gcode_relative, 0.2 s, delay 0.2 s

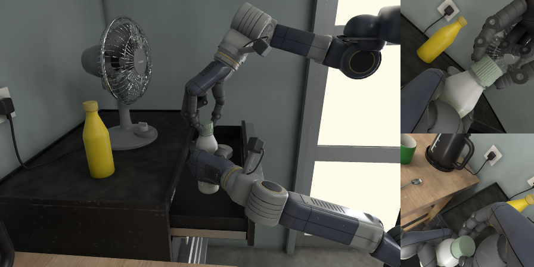R 505 86 1125, 0 0 -100, 91 42 0, 23, tips 7 26 123, 24 63 125, 7 65 125, -10 41 57, -22 41 51. L 507 33 1051, 8 -100 2, -99 -8 -8, 0, tips 18 -47 114, 21 -56 118, 5 -35 97, -11 -44 108, -38 -91 109. Camera 447 680 1351, 11 -92 -38, -99 -11 -3

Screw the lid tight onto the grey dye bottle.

T1 G91 G1 X-0.1 Y0.4 Z-0.1 A-0.2 B0.0 C-8.4 S6.8
T1 M100 (thumb) 2.6 0.7 -0.6
T1 M100 (middle) -0.6 -1.0 -1.2
T1 M100 (ring) -0.5 1.5 -1.0
T2 G91 G1 X-0.1 Y0.4 Z0.0
